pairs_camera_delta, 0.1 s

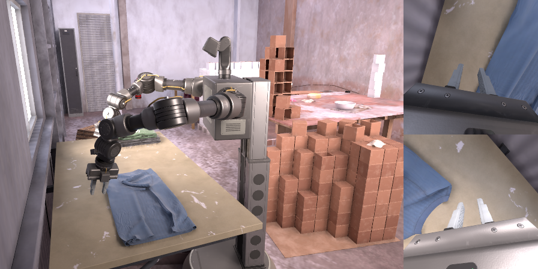R -545 92 1694, -29 96 -2, -95 -28 15, 31. L -411 223 1249, -31 86 41, 83 3 55, 35. Base. Camera 1467, 0 -96 -27

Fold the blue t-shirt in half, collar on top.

R: position x=+4 y=-1 z=-4 rotation rx=-0.2 ry=+2.2 rz=-2.2 grip=+4 | L: position x=+13 y=-14 z=+36 rotation rx=+1.6 ry=-4.4 rz=-2.9 grip=+3 | base forward=+0 left=+0 turn_left=+0.0
